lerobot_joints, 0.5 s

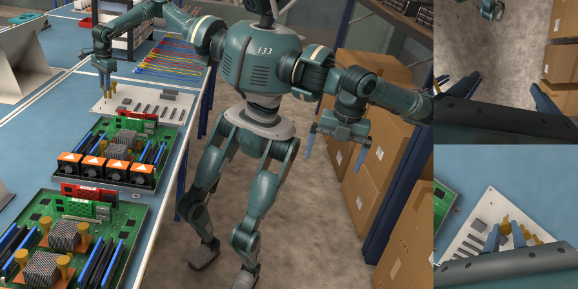R joints 58 113 -74 111 -83 73 6, 251 -551 80, 0 0 -100, -14 -99 0, 24. L joints 96 85 -75 114 -81 109 -134, 351 408 219, 0 0 -100, -26 97 0, 110. Torso joints 369. Base. Camera 1182 567 679, -74 -44 -50, -57 81 12
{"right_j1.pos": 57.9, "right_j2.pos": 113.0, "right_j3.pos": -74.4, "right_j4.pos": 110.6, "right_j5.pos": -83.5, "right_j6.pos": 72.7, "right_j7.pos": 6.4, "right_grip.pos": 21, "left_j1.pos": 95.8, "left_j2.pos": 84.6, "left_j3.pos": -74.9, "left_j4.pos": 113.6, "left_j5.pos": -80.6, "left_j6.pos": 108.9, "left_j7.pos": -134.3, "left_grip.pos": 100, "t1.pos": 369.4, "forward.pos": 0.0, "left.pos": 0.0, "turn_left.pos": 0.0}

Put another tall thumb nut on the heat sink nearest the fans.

{"right_j1.pos": 61.9, "right_j2.pos": 103.7, "right_j3.pos": -60.2, "right_j4.pos": 117.3, "right_j5.pos": -82.9, "right_j6.pos": 89.6, "right_j7.pos": -19.3, "right_grip.pos": 0, "left_j1.pos": 95.9, "left_j2.pos": 84.5, "left_j3.pos": -74.8, "left_j4.pos": 113.5, "left_j5.pos": -80.5, "left_j6.pos": 109.0, "left_j7.pos": -134.3, "left_grip.pos": 100, "t1.pos": 368.9, "forward.pos": 0.0, "left.pos": 0.0, "turn_left.pos": 0.0}
